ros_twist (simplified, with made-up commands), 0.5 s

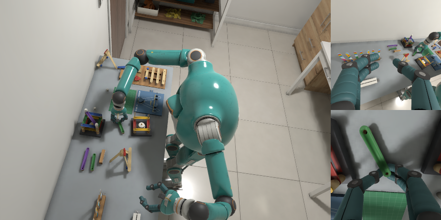R 459 -21 16, 1 0 -100, 100 4 1, 3, tips 0 -12 144, 12 9 146, -12 9 146. L 295 534 371, 73 -41 -54, -40 -90 15, 30, tips 0 24 146, 12 -23 147, -12 -23 147. Base. Camera 370 858 1421, -12 -57 -81, -99 1 14

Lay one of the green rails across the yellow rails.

right_twist: {linear: {x: -0.007, y: -0.001, z: 0.086}, angular: {x: 0.00, y: 0.00, z: 0.00}}
right_gripper: {position: 0.000}
right_thumb: {thumb_x: 0.000, thumb_y: 0.000, thumb_z: 0.000}
right_index: {index_x: 0.000, index_y: 0.000, index_z: 0.000}
right_middle: {middle_x: 0.000, middle_y: 0.000, middle_z: 0.000}
left_twist: {linear: {x: 0.000, y: 0.000, z: 0.000}, angular: {x: 0.00, y: 0.00, z: 0.00}}
left_gripper: {position: 0.030}
left_thumb: {thumb_x: 0.000, thumb_y: 0.000, thumb_z: 0.000}
left_index: {index_x: 0.000, index_y: 0.000, index_z: 0.000}
left_middle: {middle_x: 0.000, middle_y: 0.000, middle_z: 0.000}
cmd_vel: {linear: {x: 0.000, y: 0.000}, angular: {z: 0.000}}
